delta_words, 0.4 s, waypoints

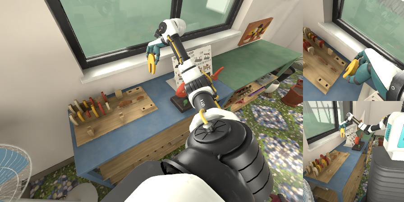R 1 389 662, -17 97 -15, -67 0 74, 35, tips 15 11 124, 15 78 126, 6 45 63, -10 42 56, -22 41 51. Base. Head -43 49. Camera 739, 0 76 65, 100 0 0

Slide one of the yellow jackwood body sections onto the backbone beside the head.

R up 1 near 1 tipaway 0 close 15t500511499i501488498m500500500r500500500l500500500 B446461408
